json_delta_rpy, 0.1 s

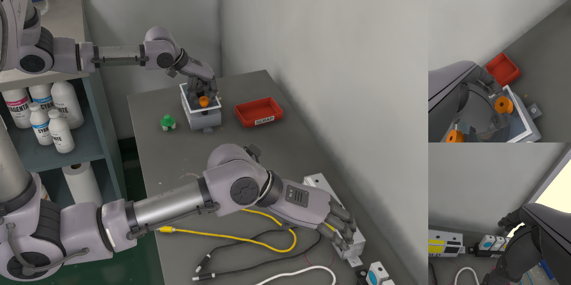R 494 -220 184, 30 -2 -95, 84 -47 27, 96, tips 15 -12 123, 26 105 124, 5 106 125, -16 106 122, -40 102 103. L 412 366 98, 0 -1 -100, -100 0 0, 11, tips 15 -29 124, 22 -66 125, 5 -44 63, -12 -42 56, -28 -39 52. Base. Camera 207 -662 838, 16 73 -66, 97 -26 -5

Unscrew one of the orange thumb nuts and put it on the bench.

{"left": {"position": {"x": 0.0, "y": -0.9, "z": 0.2}, "rotation": {"roll": 0.4, "pitch": -0.4, "yaw": 11.4}, "grip": 0.00, "thumb": {"thumb_x": 0.3, "thumb_y": 1.1, "thumb_z": 0.0}}}
